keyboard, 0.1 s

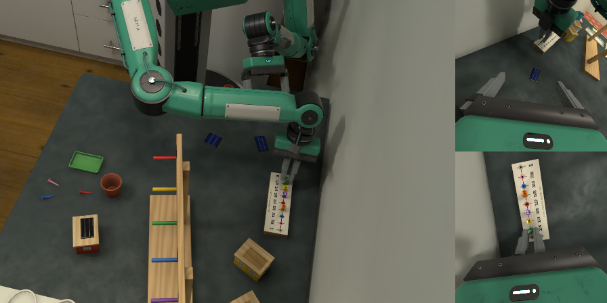R 275 1157 757, -7 95 -32, -99 -3 14, 11. L 227 1116 978, 19 59 -79, -89 -23 -38, 110. Camera 1207, 8 81 58, 99 -10 0

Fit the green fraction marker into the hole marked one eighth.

R> x11
